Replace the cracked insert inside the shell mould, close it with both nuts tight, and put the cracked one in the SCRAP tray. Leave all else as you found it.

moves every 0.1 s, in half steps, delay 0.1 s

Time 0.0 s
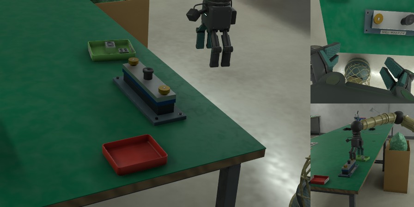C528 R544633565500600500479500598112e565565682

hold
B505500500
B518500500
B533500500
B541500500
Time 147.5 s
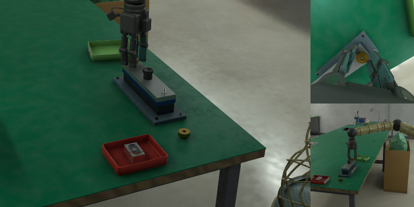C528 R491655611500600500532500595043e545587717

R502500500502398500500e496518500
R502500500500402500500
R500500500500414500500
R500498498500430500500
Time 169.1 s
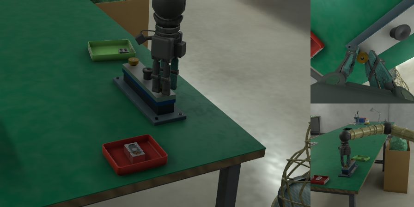C528 R514654564500600500553500585028e539591681

R500504500500602500500
R500504500500604500500
R500504500500606500500
R500506502500606500500e502488500
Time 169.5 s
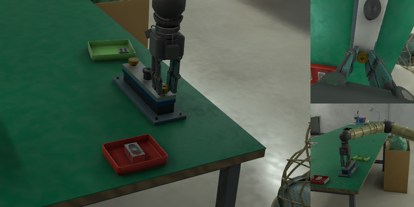C528 R514655564500600500599500514028e539586681

R500506502500606500500
R500506502500606498500
R500506500500606500500
R500506500500608500500
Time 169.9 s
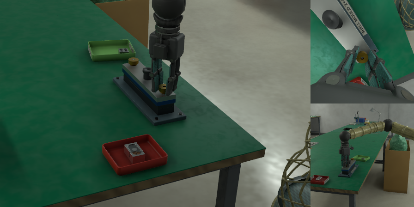C528 R514655564500600500585500448028e540584681

R500506502500606498500e504484498
R500506502500606500500
R500506502500606500500
R500506500500608500500
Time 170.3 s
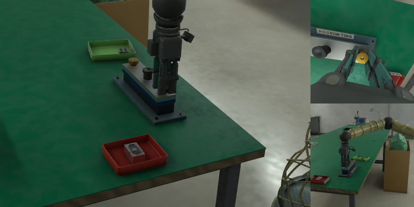C528 R514655564500600500513500401028e542577679

R500506500500606500500e506482494
R500506500500606500500
R500506502500608500500
R500506502500602500500
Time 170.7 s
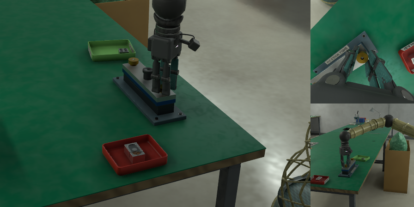C528 R514655564500600500438500422028e543572678

R500506500500590500500
R500506500500566500500
R500506500500532500500
hold
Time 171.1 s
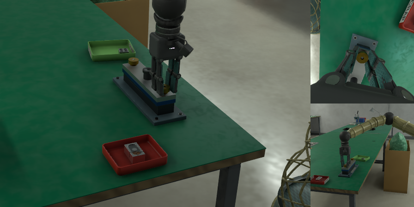C528 R514655564500600500409500458028e545568676

hold
R500506500500500500514
hold
hold
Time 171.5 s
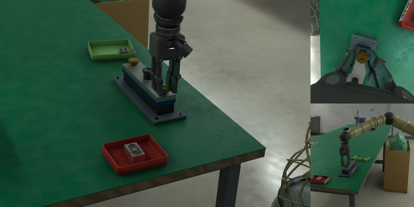C528 R514655564500600500409500459043e545568676

hold
R500498500500496500500
R500500500500470500500
R500500500500440500500e491526509
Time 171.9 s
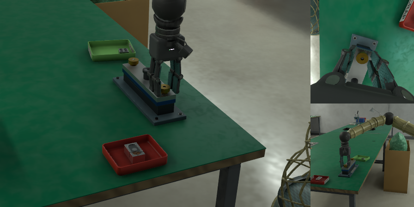C528 R514655564500600500411500455043e545568676

R500500500500416500500
R500500500500402500500
R500498500500396500500
R502500500500396500500
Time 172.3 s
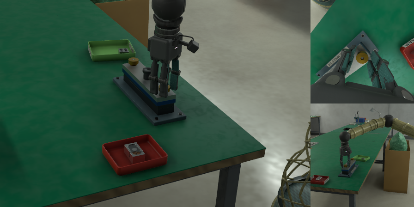C528 R514655565500600500466500406043e542575678

R500500500500396500500
R500500500500396500500
R502500500500396500500e493528507
R500500500500396500500
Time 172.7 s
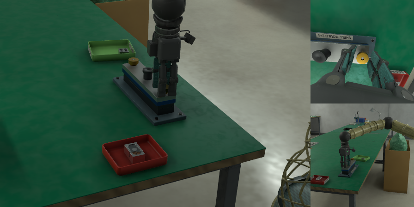C528 R514655565500600500542500409043e541580680

R500500500500394500500
R500498498500394500500
R502498498500394500500
R502500500500396500500e494526504
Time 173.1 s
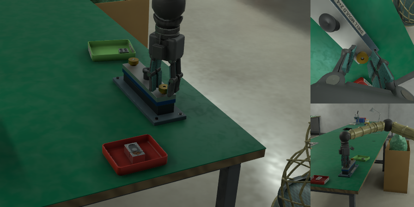C528 R514655564500600500591500458043e540583680

R500500500500396500500
R500500500500396500500
R502500500500396500500
R502500500500398500500
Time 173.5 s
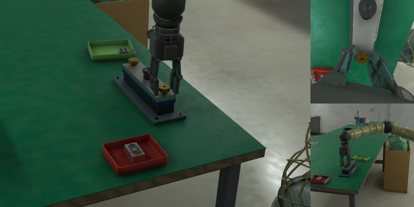C528 R514655564500600500594500535043e539588681

R500500500500400500500
R500500498500400500500e496520498
R500500498500400500500
R500500500500400500500
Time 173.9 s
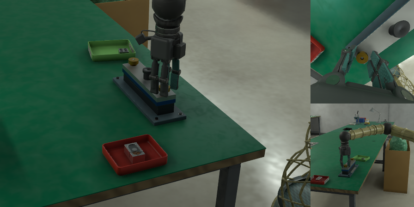C528 R514655564500600500544500590043e539591681

R502498500500400500500
R502500500500400500500
R500502500500400500500e498516502
R500500500500406500500
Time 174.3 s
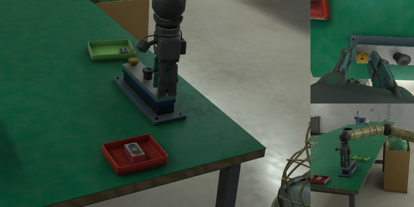C528 R514655564500600500461500592043e538595682

R502498500500416500500
R502498498500440502500
R500500500500472500500
R500500500500494500500
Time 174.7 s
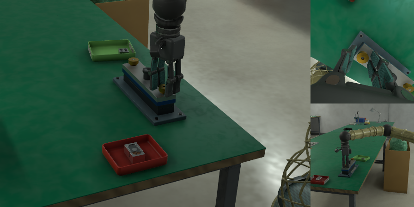C528 R514655564500600500426500567043e538596682

hold
R500500500500502500460
R500500500500500500460
R500500500500500500461
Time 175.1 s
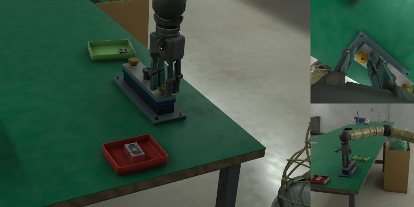C528 R514655564500600500426500567031e538596682

hold
R500500500500516500500
R500500500500546500500e500498498
R500500500502574500500
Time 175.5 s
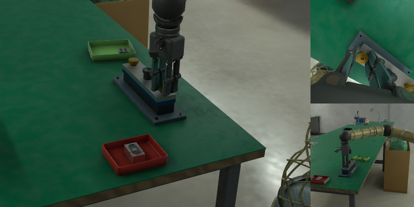C528 R514655564500600500432500573029e538596682

R500500500500590500500
R500500500500596500500e502490502
R500500500502600500500
R500500500502600500500e502490500
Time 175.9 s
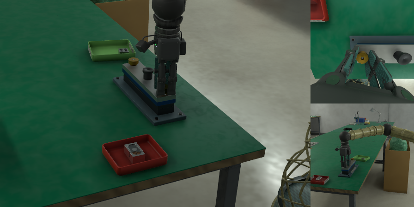C528 R514655564500600500503500600029e538593681

R500500500500600500500
R500500500500600500500
R500500500502600500500
R500500500502600500500e502490498
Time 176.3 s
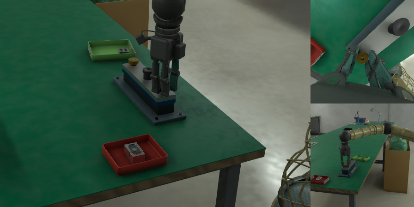C528 R514655564500600500563500577029e539591681

R500500502500600500500
R500500502500600500500
R502500502502602500500
R502500502502604500500
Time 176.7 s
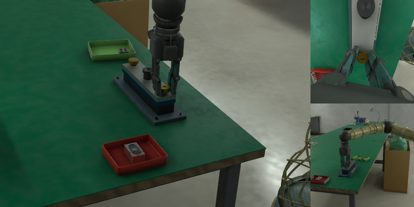C528 R514655564500600499599500512029e539588681

R502500502502604500500e504484498
R502500502502606500500
R502500502500604500500
R502500502500604500500
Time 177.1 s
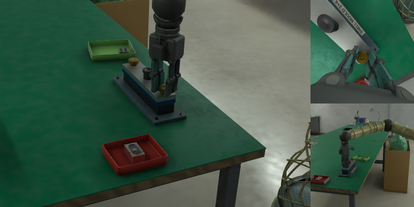C528 R514655564500600499579500438029e540584681

R502500502502606498500
R502500500502606498500e506480494
R502500500500606500500
R502500500500604500500
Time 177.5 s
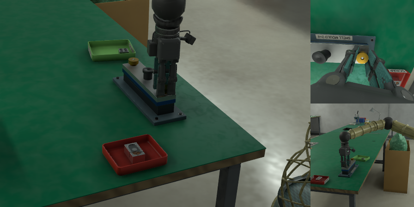C528 R513655564500600499501499400029e542578679

R502500500500604500500
R502500500500604500500e507476493
R502500500500604500500
R502500500500594500500
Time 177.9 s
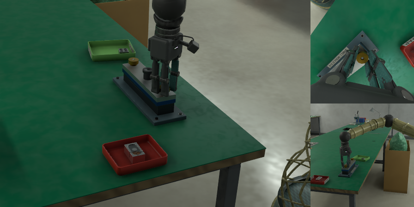C528 R514655565499600500437499422029e543573678

R502500500500576500500
R502500500500546500500
R502500500500518500500
hold
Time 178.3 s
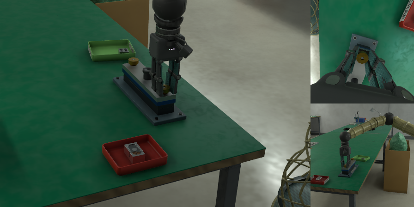C528 R514655565499600500409499459029e545568677

hold
R502500500500498500514
hold
hold
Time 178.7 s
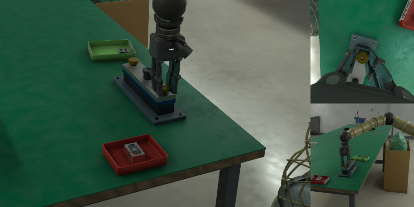C528 R514655565499600500409499459035e545568677

hold
R500500500500496500500
R500500500500472500500
R500498500500442500500
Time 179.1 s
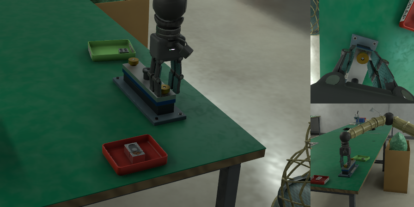C528 R514655565499600500410499455043e545568677

R500498498500418500500e489530507
R500500500500404500500
R500502500500398500500
R500500500500396500500
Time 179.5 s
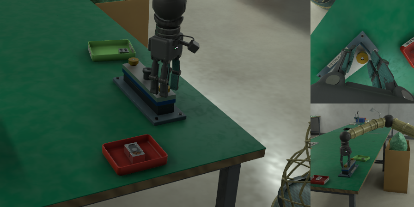C528 R514655565500600499454499411043e543574679

R500498498500394500500
R500500500500396500500
R500500500500394500500e492530505
R502500500500394500500
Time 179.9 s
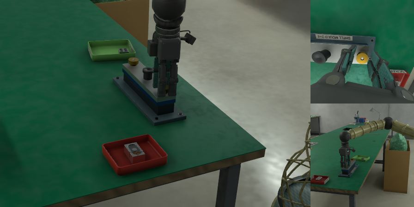C528 R514655565500600500532500405043e541579680

R502500500500396500500
R500498500500396500500
R500500500500396500500
R500502500500396500500
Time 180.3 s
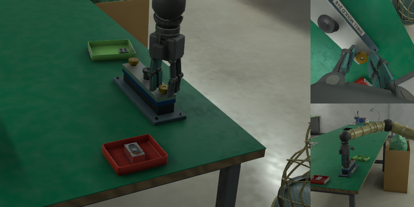C528 R514655565500600500590500456043e540584681

R500500498500396500500e494526500
R500498498500398500500
R502500500500398500500
R502500500500400500500
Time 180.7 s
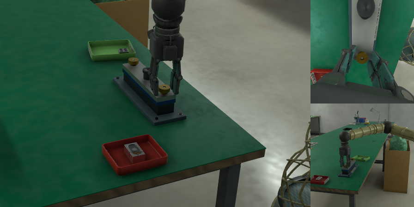C528 R514655564500600500591500541043e539589681

R502498500500400500500
R500500500500400500500
R500500500500400500500e496522498
R500500500500400500500
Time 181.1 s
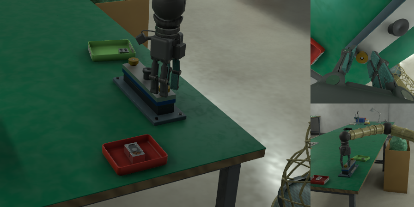C528 R514655565500600500538500592043e538592681

R500500498500400500500
R502500500500400500500
R502500500500402500500
R500498500500406500500
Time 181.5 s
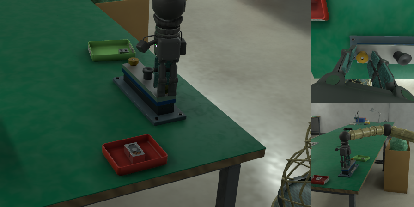C528 R514655564500600500473500596043e538594681

R500498498500414500500
R500500498500434500500e498514498
R500500500500466500500
hold
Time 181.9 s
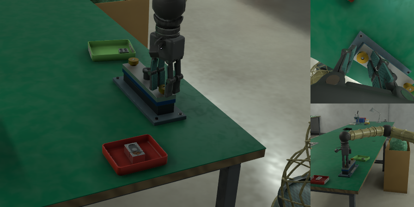C528 R514655564500600500426500567043e538596681

hold
R502500500500502500460
R500500500500500500460
R500500500500500500460
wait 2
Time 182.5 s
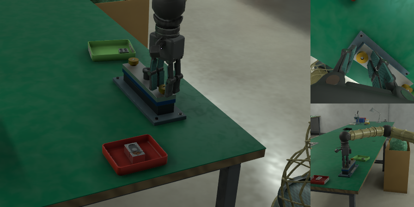C528 R514655564500600500425500567043e538597682

R500500500500500500460
R502500500
hold
R502500500500512500500
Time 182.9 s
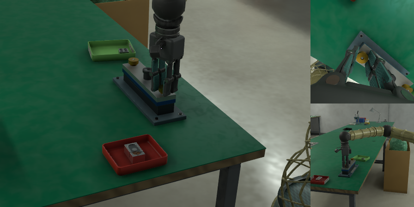C528 R514655564500600500425500567029e538597681

R502500500500540500500
R502500500500566500500
R502500500500586500500
R502500500500598500500
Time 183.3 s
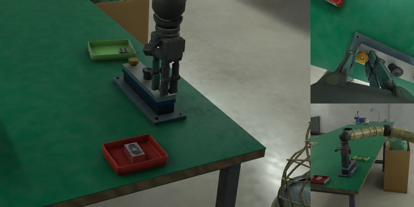C528 R514655564500600500453500588029e538596682

R502500500500602500500e502490500
R502500500500602500500
R502500500500602500500
R502500500500602500500e502488502
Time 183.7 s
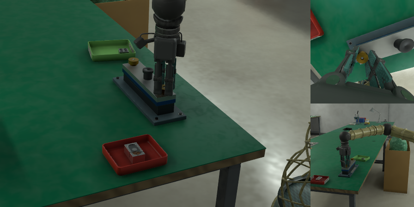C528 R514655564500600500526500596029e538593681

R502500500500600500500
R502500500500602500500
R502500500500604500500
R502500500500602500500e502488500
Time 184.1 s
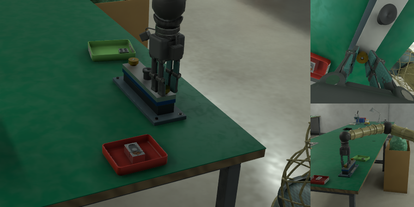C528 R514655564500600500590500543029e539589681

R502500500500604500500
R502500502500606500500
R502500502500606500500
R502500500500606500500
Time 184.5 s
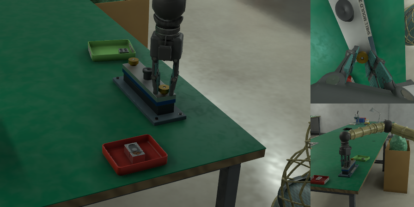C528 R514655564500600500594500467029e540585681

R502500500500606500500e504484496
R502500500500606500500
R502500502500606500500
R502500502500606500500
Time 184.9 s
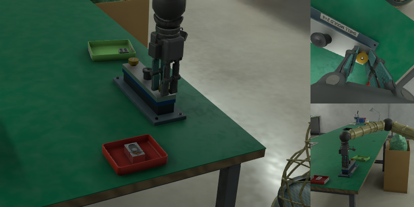C528 R514655564500600500551500414029e540582680

R502500502500606500500
R502500502500606500500e506480496
R502500502500606500500
R502500502500606500500
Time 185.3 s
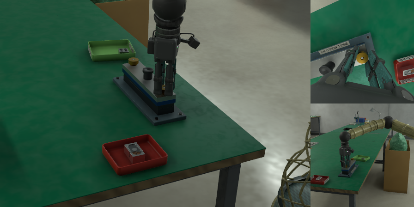C528 R514655564499600500474500403029e542577679

R502502502500604500500
R502502502500594500500
R502502502500582500500
R502502502500550500500
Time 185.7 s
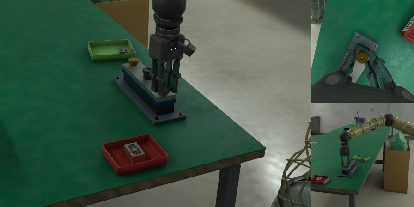C528 R514655564500600500416500445029e544571677

R502502502500520500500
hold
hold
R500502502500500500514
